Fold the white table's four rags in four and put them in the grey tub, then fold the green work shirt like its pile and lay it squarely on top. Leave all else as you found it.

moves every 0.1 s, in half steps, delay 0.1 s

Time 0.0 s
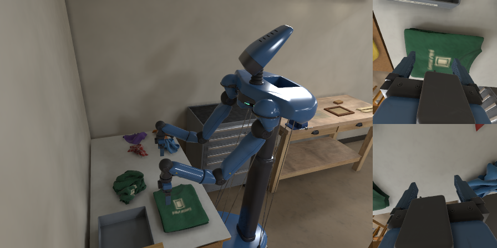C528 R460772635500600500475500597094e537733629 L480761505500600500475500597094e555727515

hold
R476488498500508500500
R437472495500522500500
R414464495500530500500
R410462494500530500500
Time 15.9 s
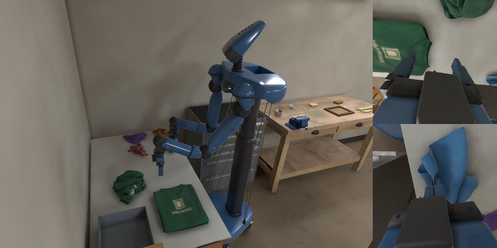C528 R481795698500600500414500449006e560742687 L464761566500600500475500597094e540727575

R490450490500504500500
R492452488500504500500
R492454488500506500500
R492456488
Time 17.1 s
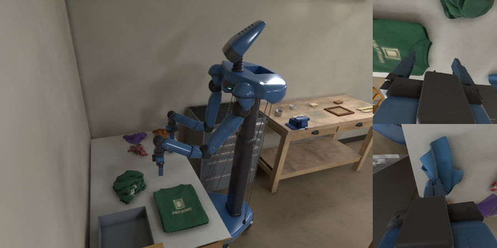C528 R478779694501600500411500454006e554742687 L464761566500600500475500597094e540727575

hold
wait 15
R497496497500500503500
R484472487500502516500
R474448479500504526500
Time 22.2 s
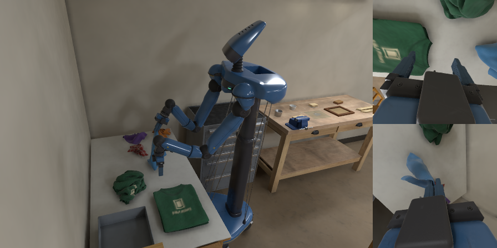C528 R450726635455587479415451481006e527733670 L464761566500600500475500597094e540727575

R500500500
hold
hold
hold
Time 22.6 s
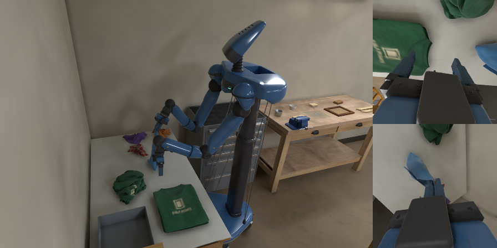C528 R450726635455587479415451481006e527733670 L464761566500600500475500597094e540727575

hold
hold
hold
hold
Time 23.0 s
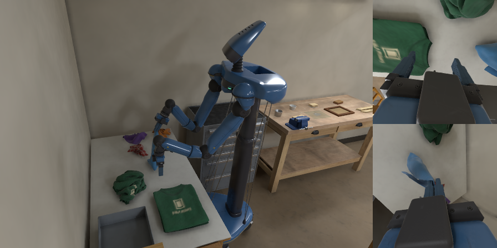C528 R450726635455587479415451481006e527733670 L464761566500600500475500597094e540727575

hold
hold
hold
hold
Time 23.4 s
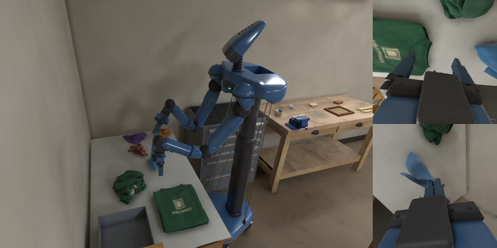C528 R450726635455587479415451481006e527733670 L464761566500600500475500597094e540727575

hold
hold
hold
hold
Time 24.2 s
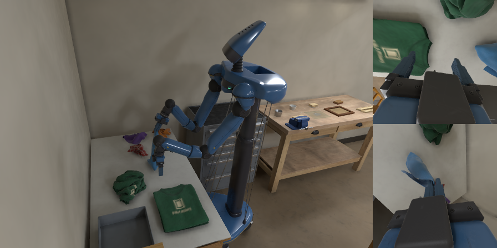C528 R450726635455587479415451481006e527733670 L464761566500600500475500597094e540727575

hold
hold
hold
hold
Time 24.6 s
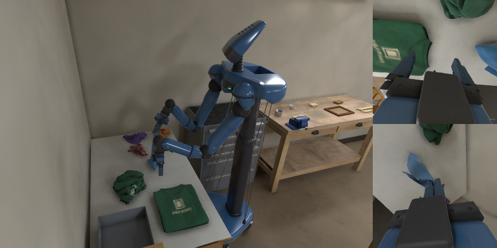C528 R450726635455587479415451481006e527733670 L464761566500600500475500597094e540727575

hold
hold
hold
hold
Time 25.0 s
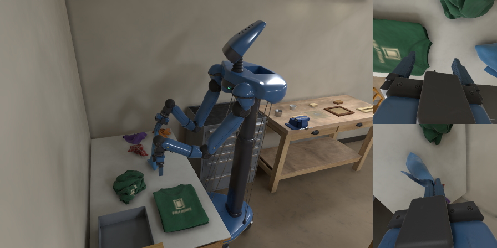C528 R450726635455587479415451481006e527733670 L464761566500600500475500597094e540727575

hold
hold
hold
hold
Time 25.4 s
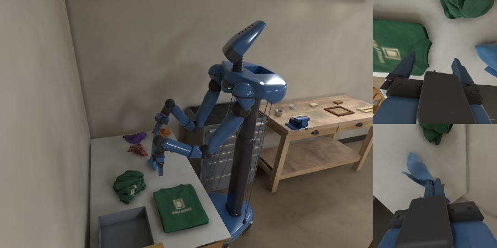C528 R450726635455587479415451481006e527733670 L464761566500600500475500597094e540727575

hold
hold
hold
hold
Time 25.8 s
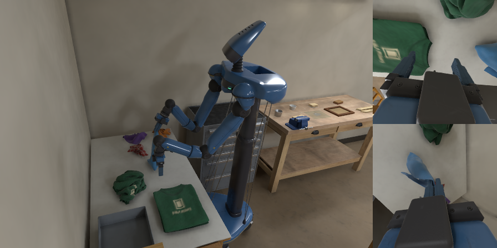C528 R450726635455587479415451481006e527733670 L464761566500600500475500597094e540727575

hold
hold
hold
hold
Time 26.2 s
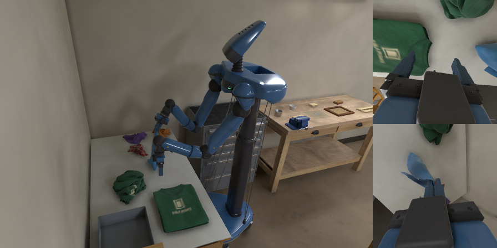C528 R450726635455587479415451481006e527733670 L464761566500600500475500597094e540727575

hold
hold
hold
hold
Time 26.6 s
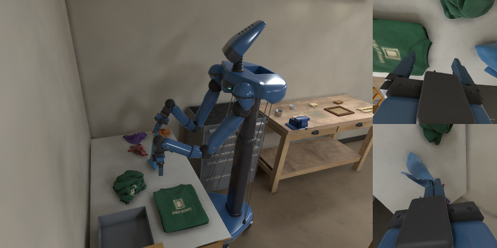C528 R450726635455587479415451481006e527733670 L464761566500600500475500597094e540727575

hold
hold
hold
hold
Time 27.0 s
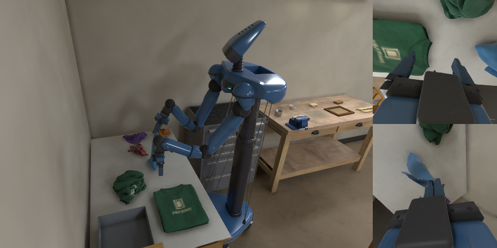C528 R450726635455587479415451481006e527733670 L464761566500600500475500597094e540727575

hold
hold
hold
hold
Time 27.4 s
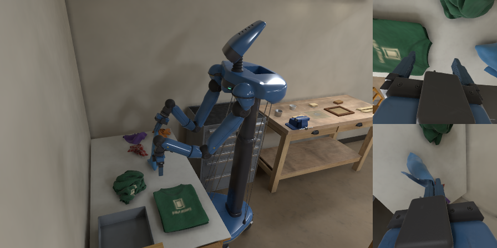C528 R450726635455587479415451481006e527733670 L464761566500600500475500597094e540727575

hold
hold
hold
hold
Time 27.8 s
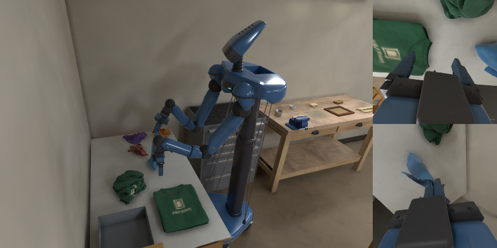C528 R450726635455587479415451481006e527733670 L464761566500600500475500597094e540727575

hold
hold
hold
hold
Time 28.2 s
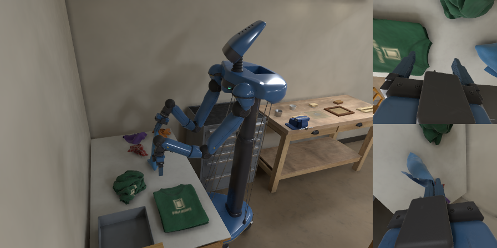C528 R450726635455587479415451481006e527733670 L464761566500600500475500597094e540727575

hold
hold
hold
hold
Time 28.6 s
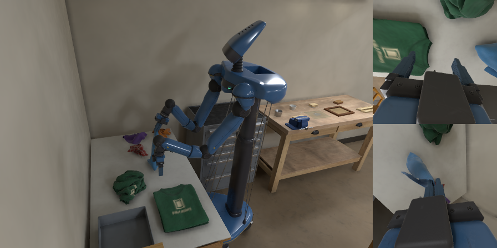C528 R450726635455587479415451481006e527733670 L464761566500600500475500597094e540727575

hold
hold
hold
hold
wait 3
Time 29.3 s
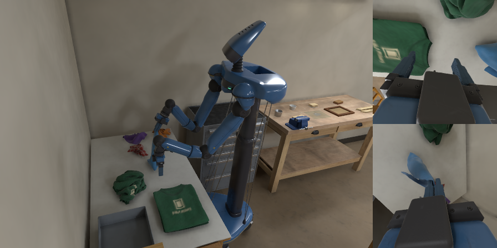C528 R450726635455587479415451481006e527733670 L464761566500600500475500597094e540727575

hold
hold
hold
hold
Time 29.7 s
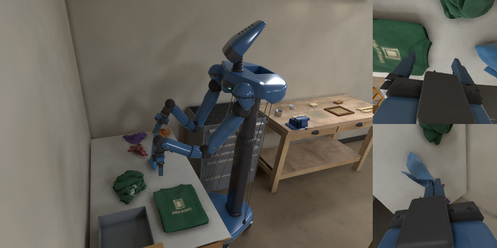C528 R450726635455587479415451481006e527733670 L464761566500600500475500597094e540727575

hold
hold
hold
hold
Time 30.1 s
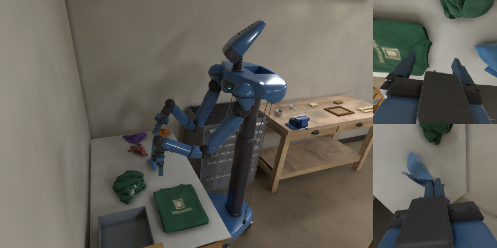C528 R450726635455587479415451481006e527733670 L464761566500600500475500597094e540727575

hold
hold
hold
hold
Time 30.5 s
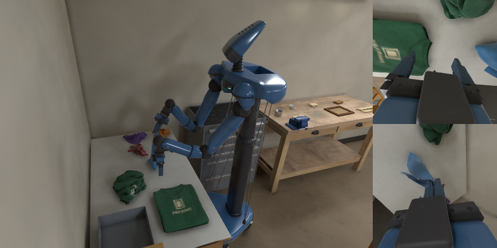C528 R450726635455587479415451481006e527733670 L464761566500600500475500597094e540727575

hold
hold
hold
hold
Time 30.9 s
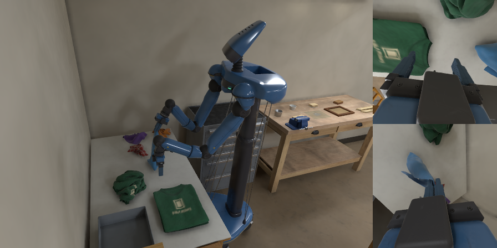C528 R450726635455587479415451481006e527733670 L464761566500600500475500597094e540727575

hold
hold
hold
hold
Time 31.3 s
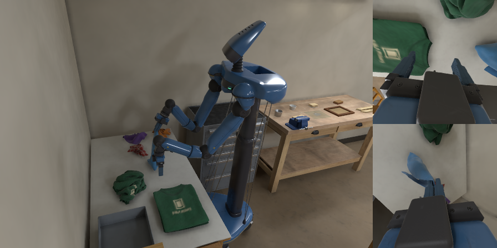C528 R450726635455587479415451481006e527733670 L464761566500600500475500597094e540727575

hold
hold
hold
hold
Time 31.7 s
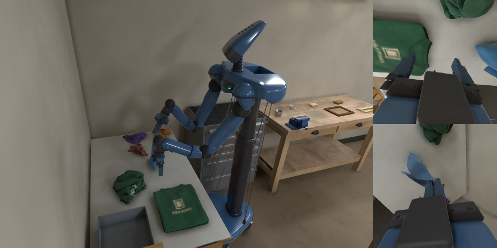C528 R450726635455587479415451481006e527733670 L464761566500600500475500597094e540727575

L519500508500508510460
L537500517499516520460
L545502524498520524460
L543502527498520524500
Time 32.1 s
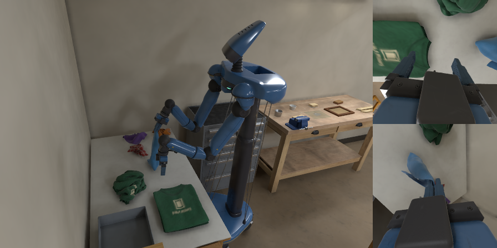C528 R450726635455587479415451481006e527733670 L469761568490600500483498599094e547732577

L539502531498518524500
L534504535500518523467
L531506538500518523500
L530506540500518523500
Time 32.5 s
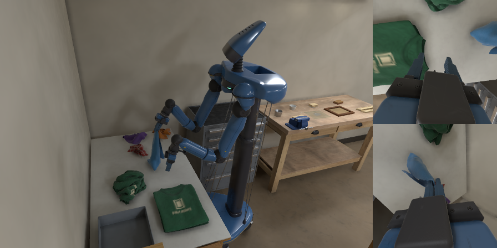C528 R450726635455587479415451481006e527733670 L478762575472596501498498600050e564739580

L526506541500520526500
L524506543500520526500
L522506546501518524500
L518506548504516524500
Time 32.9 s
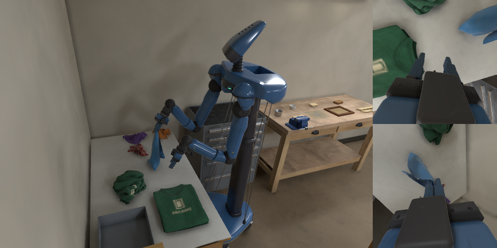C528 R450726635455587479415451481006e527733670 L483763585455589506513499599050e581742582

L514510555507518523500
L512514564508518525500
L509516574508516525500
L506518582508516525500
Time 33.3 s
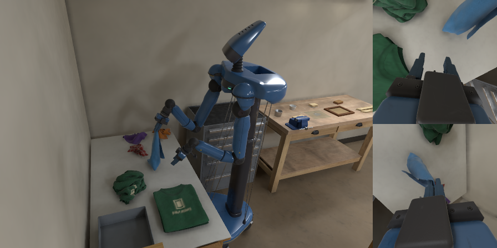C528 R450726635455587479415451481006e527733670 L486766598441579517526499597050e596742581

L502522587508518525500
L499524590508518525500
L497526596508516525500
L494524593507516523500
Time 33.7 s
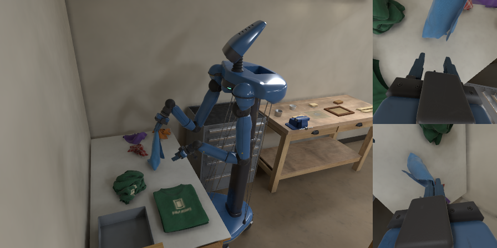C528 R450726635455587479415451481006e527733670 L486770617430565529538499592050e603741578

L496514559506510515500
L499504520
hold
hold
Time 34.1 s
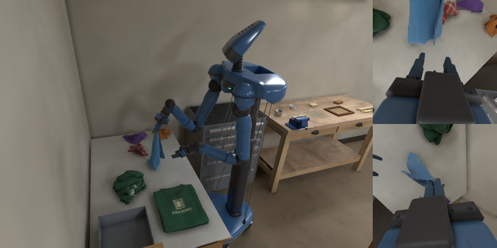C528 R450726635455587479415451481006e527733670 L486773628426558535543500590050e603741576

hold
hold
hold
hold
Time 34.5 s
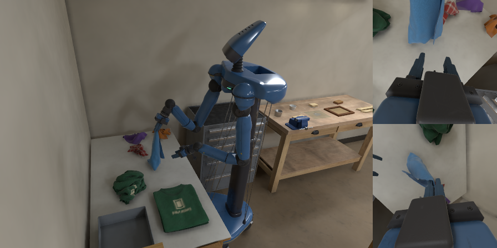C528 R450726635455587479415451481006e527733670 L486773628427558535543500590050e603741576

hold
hold
hold
hold
hold
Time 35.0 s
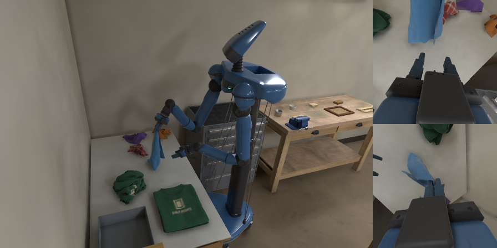C528 R450726635455587479415451481006e527733670 L486773628427558535543500590050e603741576

hold
hold
hold
hold
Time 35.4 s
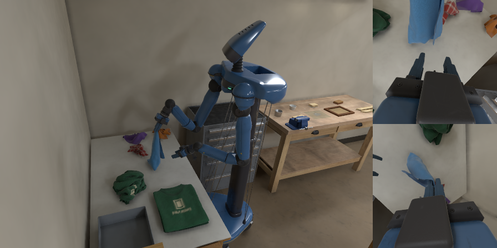C528 R450726635455587479415451481006e527733670 L486773628427558535543500590050e603741576

hold
hold
hold
hold
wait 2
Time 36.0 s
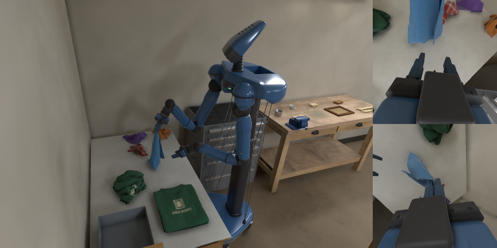C528 R450726635455587479415451481006e527733670 L486773628427558535543500590050e603741576

hold
hold
hold
hold
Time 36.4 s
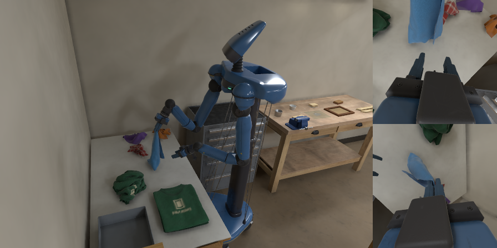C528 R450726635455587479415451481006e527733670 L486773628427558535543500590050e603741576

hold
hold
hold
hold
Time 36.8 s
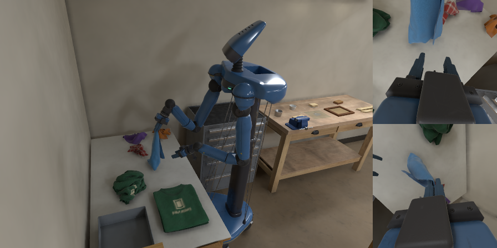C528 R450726635455587479415451481006e527733670 L486773628427558535543500590050e603741576

hold
hold
hold
hold
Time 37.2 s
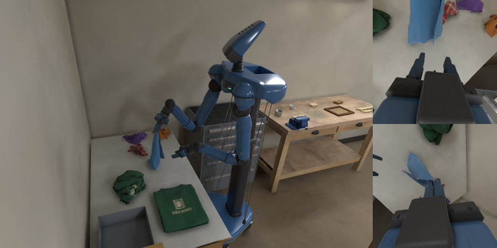C528 R450726635455587479415451481006e527733670 L486773628427558535543500590050e603741576

hold
hold
hold
hold
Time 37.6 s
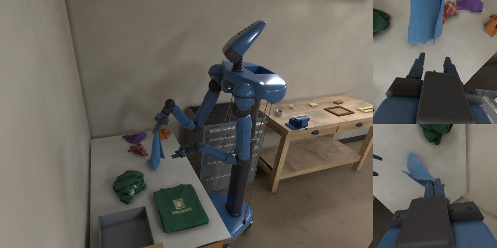C528 R450726635455587479415451481006e527733670 L486773628427558535543500590050e603741576

hold
hold
hold
hold
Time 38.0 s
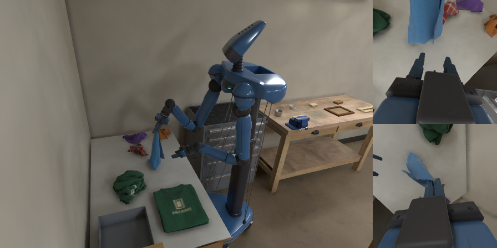C528 R450726635455587479415451481006e527733670 L486773628427558535543500590050e603741576

hold
hold
hold
hold
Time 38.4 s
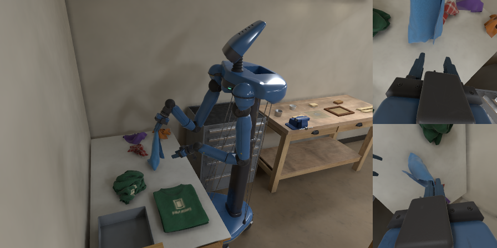C528 R450726635455587479415451481006e527733670 L486773628427558535543500590050e603741576

hold
hold
L476508504500512500490
L455516508500522503500
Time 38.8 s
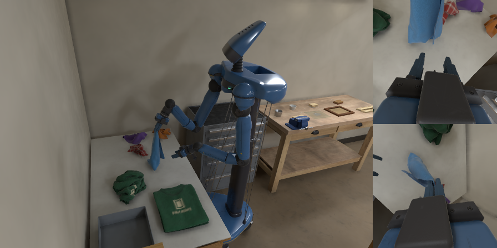C528 R450726635455587479415451481006e527733670 L485773628427558536545500590050e603741576

L448518510502524504500
L452520515503526503500
L456520519503526503500
L461520520502524504500
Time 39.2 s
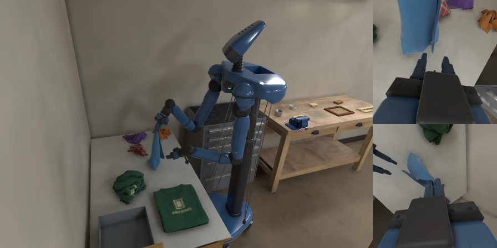C528 R450726635455587479415451481006e527733670 L474778631434556551561500579040e592742581

L464522522500516503500
L467524525
L468526530
L472526531500500500500
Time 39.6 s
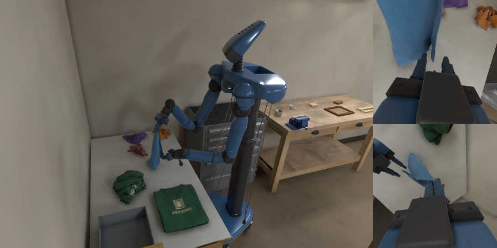C528 R450726635455587479415451481006e527733670 L466783636439554557568500573040e580742584

L484516520
hold
L501500498
hold
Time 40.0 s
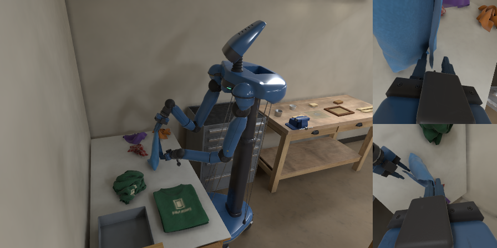C528 R450726635455587479415451481006e527733670 L463786640439554557568500573040e575741586

hold
hold
hold
hold
